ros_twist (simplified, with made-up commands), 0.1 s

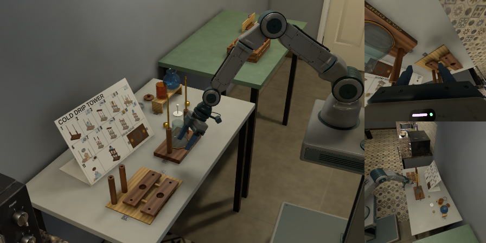R 624 296 134, 38 40 -84, -72 70 1, 67. Base. Camera 90 1550 1167, 33 -76 -56, -92 -39 -1

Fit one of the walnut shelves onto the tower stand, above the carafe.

twist: {linear: {x: 0.005, y: 0.153, z: -0.047}, angular: {x: 0.40, y: -0.24, z: 1.08}}
gripper: {position: 0.067}
cmd_vel: {linear: {x: 0.000, y: 0.000}, angular: {z: 0.00}}
